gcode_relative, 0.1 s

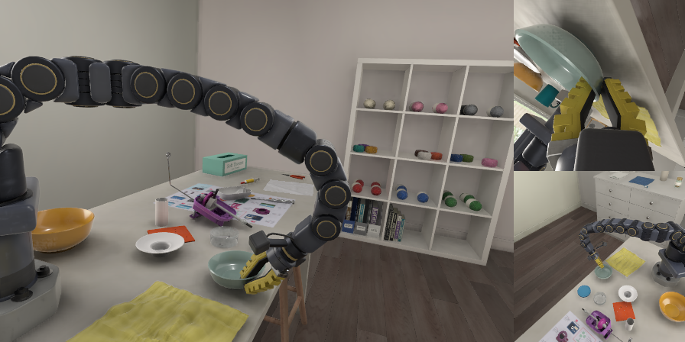R 365 -148 774, -44 50 -75, -13 -86 -50, 0. Camera 89 -551 1081, 55 81 -22, 84 -55 7

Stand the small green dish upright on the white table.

G91 G1 X0.7 Y0.1 Z-0.8 A0.0 B0.0 C0.0 S0.0
